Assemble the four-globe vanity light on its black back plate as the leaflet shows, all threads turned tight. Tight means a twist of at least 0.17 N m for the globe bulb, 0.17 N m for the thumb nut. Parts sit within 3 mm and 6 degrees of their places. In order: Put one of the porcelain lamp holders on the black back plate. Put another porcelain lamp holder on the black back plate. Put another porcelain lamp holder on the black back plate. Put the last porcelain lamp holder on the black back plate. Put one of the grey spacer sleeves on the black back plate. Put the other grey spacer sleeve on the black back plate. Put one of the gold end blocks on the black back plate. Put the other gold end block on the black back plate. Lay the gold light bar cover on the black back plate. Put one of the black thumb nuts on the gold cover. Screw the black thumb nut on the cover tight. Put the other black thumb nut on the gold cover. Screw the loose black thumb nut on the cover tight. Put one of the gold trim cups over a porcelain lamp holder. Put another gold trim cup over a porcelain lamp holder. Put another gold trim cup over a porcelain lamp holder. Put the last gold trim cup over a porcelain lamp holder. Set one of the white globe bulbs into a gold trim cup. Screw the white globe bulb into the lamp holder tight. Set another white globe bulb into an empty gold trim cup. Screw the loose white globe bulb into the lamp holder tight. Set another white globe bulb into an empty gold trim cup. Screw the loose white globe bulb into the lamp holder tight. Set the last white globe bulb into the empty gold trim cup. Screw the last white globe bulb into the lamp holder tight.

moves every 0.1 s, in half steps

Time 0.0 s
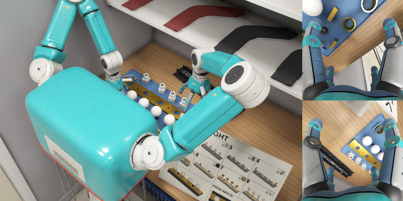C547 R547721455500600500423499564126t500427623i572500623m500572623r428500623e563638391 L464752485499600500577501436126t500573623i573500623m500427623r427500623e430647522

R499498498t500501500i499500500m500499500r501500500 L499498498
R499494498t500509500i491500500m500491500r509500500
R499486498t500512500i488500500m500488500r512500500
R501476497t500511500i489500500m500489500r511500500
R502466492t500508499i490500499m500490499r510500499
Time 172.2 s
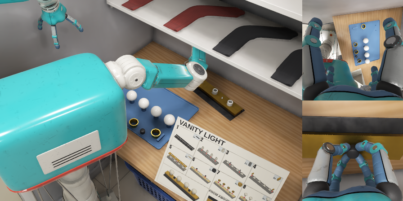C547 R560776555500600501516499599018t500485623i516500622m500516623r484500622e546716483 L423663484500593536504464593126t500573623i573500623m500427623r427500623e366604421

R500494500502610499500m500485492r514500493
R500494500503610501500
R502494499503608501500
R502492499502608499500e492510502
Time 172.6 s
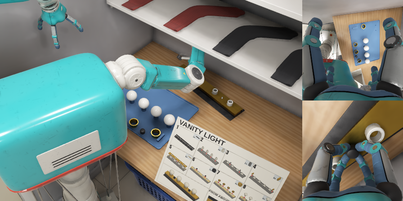C547 R560776555500600501583499556018t500484623i516500622m500516622r484500622e544720483 L423663484500593536504464593126t500573623i573500623m500427623r427500623e366604421

R500492500502610499500e491512505
R500494500502608499500e489514504
R499492498502608499500
R499492498502608499500
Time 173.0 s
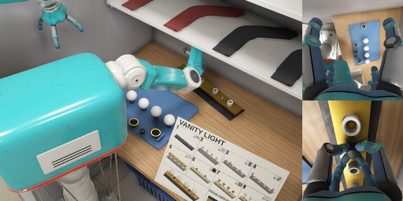C547 R560776556500600501598500478018t500485623i516500622m500516623r484500622e541723484 L423663484499593536504464593126t500573623i573500623m500427623r427500623e366604421

R500492500500608500500
R499492498500610500500
R499492498502608499500
R499492498502606499500
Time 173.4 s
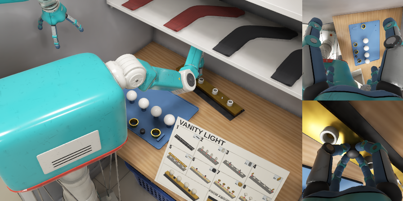C547 R560776556500600501550501414018t500484623i516500622m500516623r484500622e537727486 L423663484499593536504464593126t500573623i573500623m500427623r427500623e366604421

R499492498501608497500
R499492498499602498500
R499492498500564500500
R499492498502522499500
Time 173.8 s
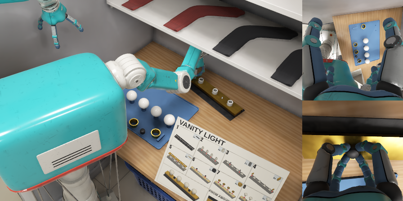C547 R560776556500600501494501400018t500484623i516500622m500516623r484500622e532730488 L423663484499593536504464593126t500573623i573500623m500427623r427500623e366604421

hold
hold
R499490498500494500500t500508497i489500495m501488495r511500495
R499488498500484500500t500503499i496500498m500496498r504500498
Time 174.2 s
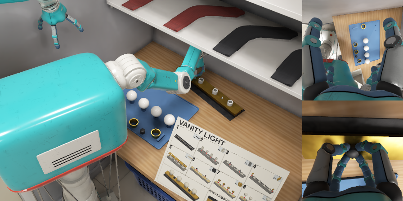C547 R560776556500600502497502400019t500484623i517500622m500516623r484500623e532730487 L423663484499593536504464593126t500573623i573500623m500427623r427500623e366604421

R499486498500448500500t500499500i501500500m500501500r499500500
R502486499500412500500t500498500i502500500m500502500r498500500e526480490
R502486499498396501500t500497499i502500499m500503499r497500499e531474490
R501494497498394501500
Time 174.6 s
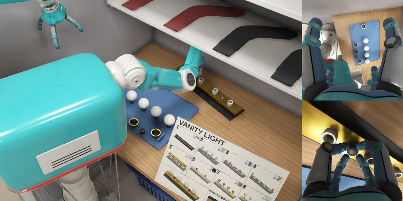C547 R560774556500600501558501418024t500481623i519500622m500519623r482500622e537726486 L422663484500593536504464593126t500573623i573500623m500427623r427500623e366604421

R501498497498392501500t500497500i502500500m500502500r497500500
R502496499500394500500i502500501m500502501
R501498497500392500500r498500501
R501498497498392501500
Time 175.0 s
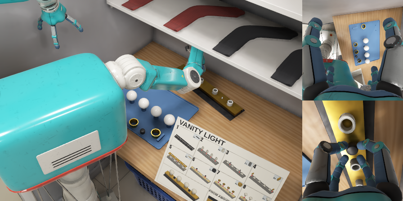C547 R560774555500600501599500486028t500479623i521500623m500521623r479500623e541723484 L422663484500593536504464593126t500573623i573500623m500427623r427500623e366604421

R500498500498392501500t500499500i501500500
R500498500498392501500i501500500
R500498500498394501500
R500498500500392500500
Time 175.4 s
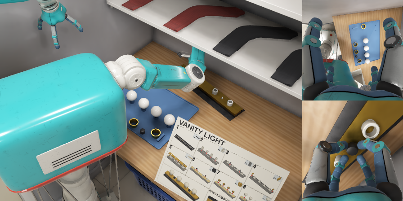C547 R560774556500600501578499562029t500478623i521500623m500521623r479500623e544719483 L422663484500593536504464593126t500573623i573500623m500427623r427500623e366604421

R502498499500392500500
R502498499498390501500
R499496498498394501500
R499498498498392501500
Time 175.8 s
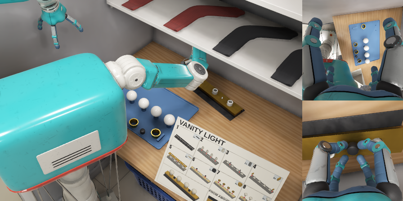C547 R560774555500600501509499600029t500478623i522500623m500521623r479500623e547715483 L422663484500593536504464593126t500573623i573500623m500427623r427500623e366604421

R500498500498392501500
R500498500500392500500
R500498500500392500500
R500496500499390498500
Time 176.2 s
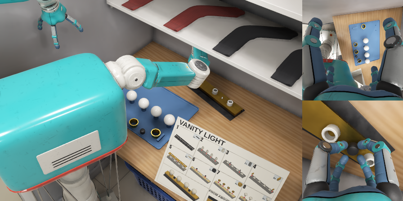C547 R560774555500600502433499574029t500478623i522500623m500521623r479500623e548712483 L423663484500593536504464593126t500573623i573500623m500427623r427500623e366604421

R501498497497392499500
R501498497498398501500
R500502500500424500500
R500506500500454500500
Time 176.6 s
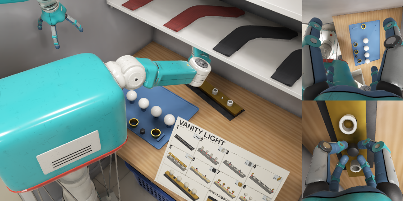C547 R560775555500600501402500519029t500478623i522500623m500521623r479500623e550709483 L423663484500593536504464593126t500573623i573500623m500427623r427500623e366604421

R500504500500480500500
hold
hold
R499498498500500500500
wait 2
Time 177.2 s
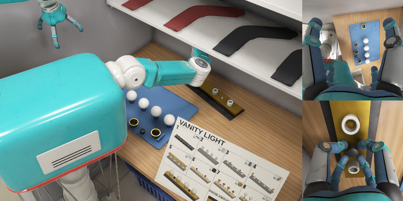C547 R560776555500600501401500513029t500478623i522500623m500521623r479500623e549709483 L423663484500593536504464593126t500573623i573500623m500427623r427500623e366604421

R501502497
hold
hold
hold
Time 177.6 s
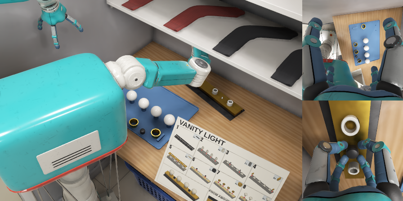C547 R560776555500600501401500513029t500478623i522500623m500521623r479500623e549710483 L423663484500593536504464593126t500573623i573500623m500427623r427500623e366604421

R500496500500516500500t500504500i496500500m500495500r504500500
R501496502500538500500
R501498502500568500500t500504500i495500500m500494500r505500500
R500498500502592499500t500505500i495500500m500499499r505500500
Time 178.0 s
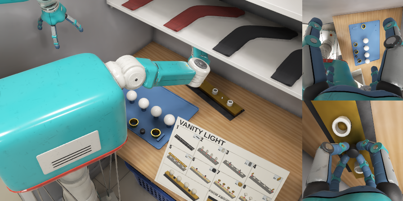C547 R560776555500600501413500549022t500482623i518500623m500518624r482500623e549711483 L422663484500593536504464593126t500573623i573500623m500427623r427500623e366604421

R502498499503604501500i499500500m500500499r505500500
R502496499503606501500t500502499i496500498m500494498r504500498
R500496500502610499500t500505497i490500495m500486495r509500495
R500496500500610500500t500509495i483500491m500480491r514500492
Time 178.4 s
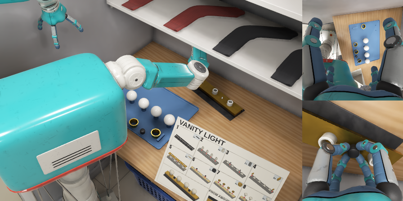C547 R560776555500600501475499597020t500484623i518500623m500517624r484500623e547714483 L423663484500593536504464593126t500573623i573500623m500427623r427500623e366604421

R500496500501608502500t500510495i482500491r515500492
R500494500503608501500t500510495
R500494500502608499500
R500494500502608499500
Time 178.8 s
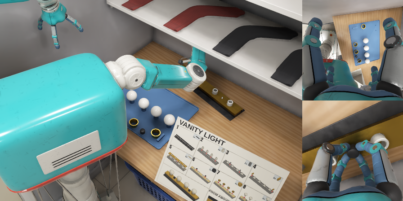C547 R560776555500600501553499585019t500484623i517500623m500516623r485500622e545717483 L423663484500593536504464593126t500573623i573500623m500427623r427500623e366604421

R500492500502608499500
R501494502502610499500
R501494502500610500500
R500492500500608500500
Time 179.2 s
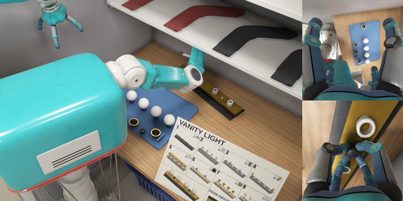C547 R560776556500600501598500519019t500484623i517500623m500516623r485500622e542721484 L423663484500593536504464593126t500573623i573500623m500427623r427500623e366604421

R499492498502608499500e489512501
R500492500502608499500e489512501
R502492499502608499500
R501492497502608499500
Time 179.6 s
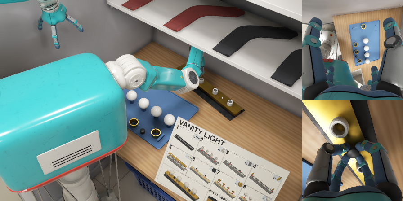C547 R560776556500600501581501442019t500484623i517500623m500516623r485500622e539724485 L423663484499593536504464593126t500573623i573500623m500427623r427500623e366604421

R501492497502608499500
R499492498502608499500
R499492498500610500500
R499492498500602500500m501483491
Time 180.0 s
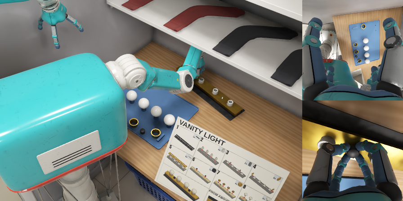C547 R561776556500600501513501401019t500484623i517500623m500516623r485500622e535728487 L423663484499593536504464593126t500573623i573500623m500427623r427500623e366604421

R499492498500562500500m501483491
Rm501483491
Rm502483491
R500492496501500497500m502483491
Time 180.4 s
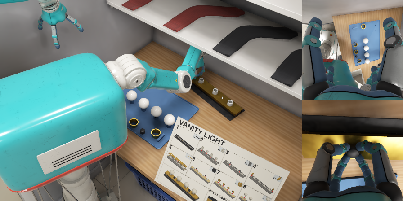C547 R561776556500600501495501400019t500484623i517500623m500516623r485500622e533729488 L423663484499593536504464593126t500573623i573500623m500427623r427500623e366604421

Rm502483491r513500493
R501492497500500500500m502483492
Rm502483492
Rm502483492
Rt500508496i487500494m501487494r510500495
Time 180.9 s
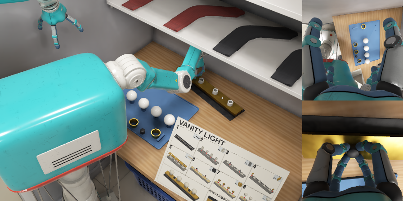C547 R561776556500600501495501400018t500484623i517500623m500516623r485500622e533729488 L423663484500593536504464593126t500573623i573500623m500427623r427500623e366604421

R499490498500496500500t500503499i495500498m501496498r504500499
R501488497500484500500t500499500i501500500m500501500r499500500
R501488497500448500500t500498500i502500500m500502500r498500500
R501488497500412500500t500497499i503500499m500503499r497500499e525482488
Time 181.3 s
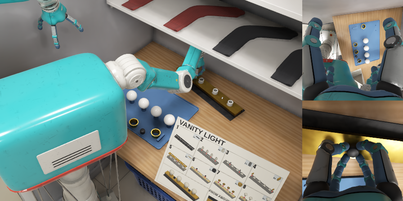C547 R561775556500600501514501401023t500482623i519500624m500518624r483500623e534728487 L423663484500593536504464593126t500573623i573500623m500427623r427500623e366604421

R501492497500396500500t500497499r497500499e529478486
R502496499500394500500m500504500r497500500
R500496500499392503500t500498500m500503500r497500500
R499496498498392501500t500499501r498500501
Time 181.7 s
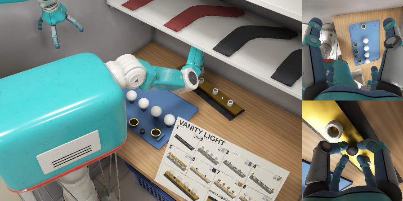C547 R561774556500600501580500440029t500479622i521500623m500521623r480500623e539724485 L423663484500593536504464593126t500573623i573500623m500427623r427500623e366604421

R501496497498392501500
R502498499498392501500
R502498499498392501500
R500498500500392500500
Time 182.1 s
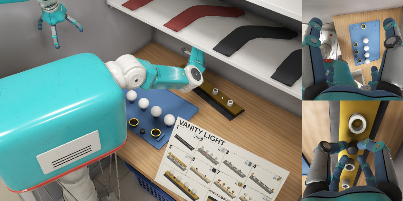C547 R561774555500600501598499517030t500479623i521500623m500522623r478500623e543720484 L423663484500593536504464593126t500573623i573500623m500427623r427500623e366604421

R500496500501392502500
R499498498498392501500
R501498497498392501500
R500498500498392501500
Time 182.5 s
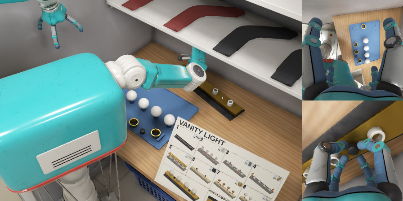C547 R560774555500600501555499584030t500479623i521500623m500522623r478500623e546716483 L423663484500593536504464593126t500573623i573500623m500427623r427500623e366604421

R500498500500392500500
R500498500500392500500
R502496499498392501500
R502498499497392499500
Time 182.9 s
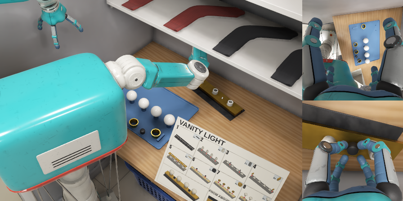C547 R560774555500600501477499597030t500479623i521500623m500522623r478500623e548713483 L423663484500593536504464593126t500573623i573500623m500427623r427500623e366604421

R499498498499392498500
R499498498500392500500
R499498498498390501500
R500498500498396501500
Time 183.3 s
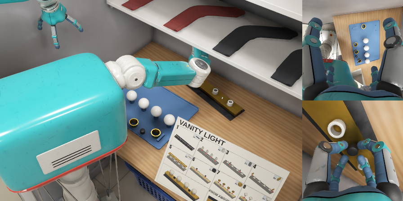C547 R560774555500600501413499550030t500479623i521500623m500522623r478500623e549710483 L423663484500593536504464593126t500573623i573500623m500427623r427500623e366604421

R500502500500424500500
R500506500500456500500
R500504500500478500500
hold
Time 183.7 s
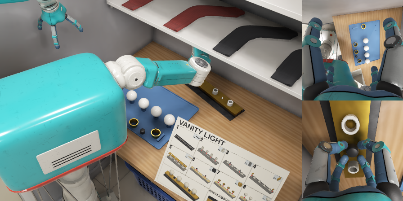C547 R560775555500600501401500512030t500479623i521500623m500522623r478500623e549709483 L423663484500593536504464593126t500573623i573500623m500427623r427500623e366604421

hold
R502500499
R502502499
hold
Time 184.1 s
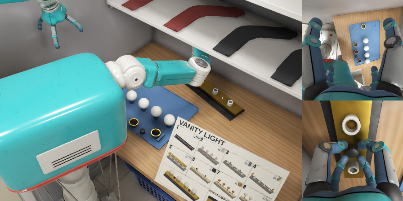C547 R560776555500600501401500512030t500479623i521500623m500522623r478500623e549709483 L423663484500593536504464593126t500573623i573500623m500427623r427500623e366604421

hold
hold
R500498500500516500500t500505500i496500501m500495500r506500500
R501498502500538500500
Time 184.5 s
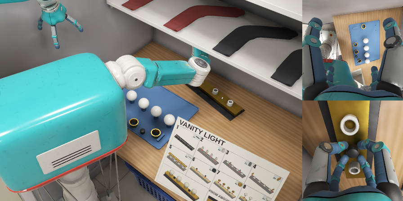C547 R560776555500600501402500520026t500481623i520500623m500520623r480500624e549710483 L423663484500593536504464593126t500573623i573500623m500427623r427500623e366604421

R501498502500568500500t500505500i496500500m500495500
R500498500502594499500t500505500i494500500m500494500r506500500
R499498498502604499500t500500499i499500499m500499499r506500499
R499498498503608501500t500504498i495500498m500496498r505500498
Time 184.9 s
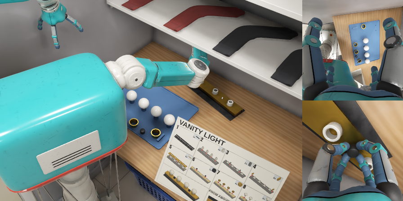C547 R561776555500600501437499578022t500483624i519500624m500518624r484500624e548712483 L423663484500593536504464593126t500573623i573500623m500427623r427500623e366604421

R500498500501610502500t500508496i489500494m500490495r510500494
R500496500501610502500t500510496i486500494m500487494r512500493
R500496500502610499500i487500494
R500494500502610499500m500489495
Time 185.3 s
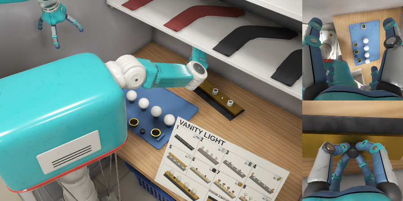C547 R561776555500600501515499599019t500484623i517500623m500516623r485500623e546715483 L423663484500593536504464593126t500573623i573500623m500427623r427500623e366604421

R500494500502608499500t500509496i487500494m500489495r512500494
R501494502502608499500t500508496i488500494
R501494502502608499500t500509496i487500494
R501494502502608499500t500510495i486500493m500487494r514500493
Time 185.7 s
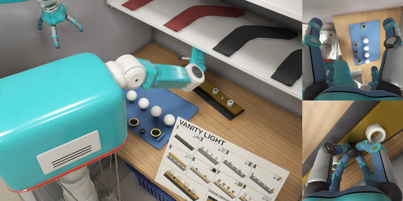C547 R561776555500600501582499557019t500484623i517500623m500516623r485500623e544719484 L423663484500593536504464593126t500573623i573500623m500427623r427500623e366604421

R501494502502610499500t500511494i484500492m500485492r515500491
R501494502502610499500t500512494i483500492r516500491
R500492500502610499500t500510495i486500493m500487493r514500492e492512502
R500492500502610499500t500511495i484500492m500485493r515500492
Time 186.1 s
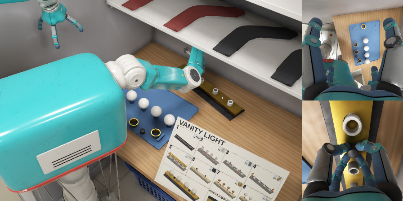C547 R561776556500600501598500478018t500485623i517500623m500516623r485500623e541722484 L423663484499593536504464593126t500573623i573500623m500427623r427500623e366604421

R500492500502608499500t500508497i488500495m500489495r511500495
R500492500502608499500
R500494500502608499500t500508496
R500494500502608499500
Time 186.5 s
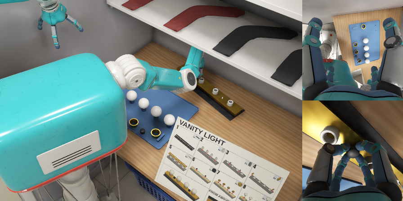C547 R561776556500600502551502414019t500484623i517500623m500516623r485500623e537726486 L423663484500593536504464593126t500573623i573500623m500427623r427500623e366604421

R501494497500608500500
R501494497500602500500
R501494497499562498500
R501494497499522498500
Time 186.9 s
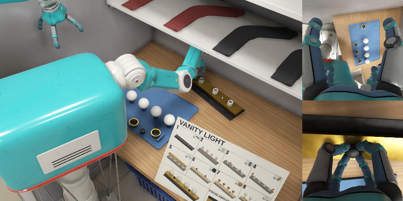C547 R561776556500600501495501400019t500484623i517500624m500516623r485500623e533729488 L423663484500593536504464593126t500573623i573500623m500427623r427500623e366604421

Rt500509495i487499493r512499493
Rt500510495i486499493m500487494r514499493
R501494497500498500500t500508496i488499494m500489495r511500494
R501492497500494500500t500503499i496500499m500496499r504500499
R502492499500484500500t500499500i501500500m500501500r499500500
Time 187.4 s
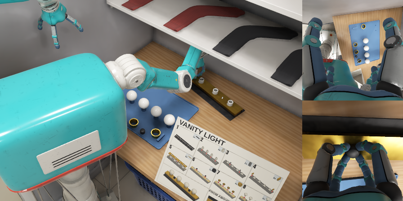C547 R561776556500600501495501400019t500484623i517500624m500516623r485500623e533729488 L423663484500593536504464593126t500573623i573500623m500427623r427500623e366604421

R503492501500448500500t500498500i502500500m500502500r498500500
R503492501500410500500t500497500i503500500m500503500r497500500e525480491
R502492499498394501500t500496500i504500500m500503499r497500499
R502494499498392501500
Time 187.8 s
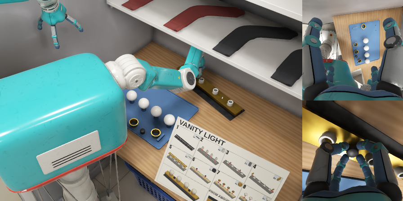C547 R561775557500600501550501413026t500481623i520500624m500520624r480500624e537725487 L423663484500593536504464593126t500573623i573500623m500427623r427500623e366604421

R501496497498392501500
R499496498501394502500r498500500
R500496500501392502500
R500496500498392501500i500500499r499500500
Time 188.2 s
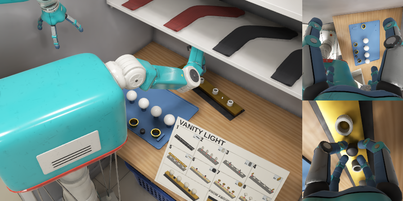C547 R561774556500600502597500477030t500479623i522500624m500522623r479500623e541722485 L422663484500593536504464593126t500573623i573500623m500427623r427500623e366604421

R502498499498394501500
R500498500498392501500
R499498498500392500500
R501498497500392500500
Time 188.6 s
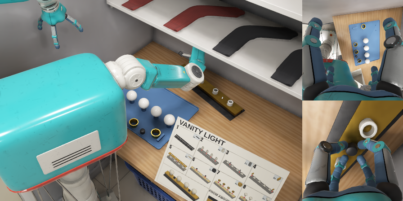C547 R561775556500600501584499554030t500479623i522500623m500522623r478500623e544718484 L422663484500593536504464593126t500573623i573500623m500427623r427500623e366604421

R500498500498392501500
R500498500498392501500
R500498500500390500500
R501498497500390500500
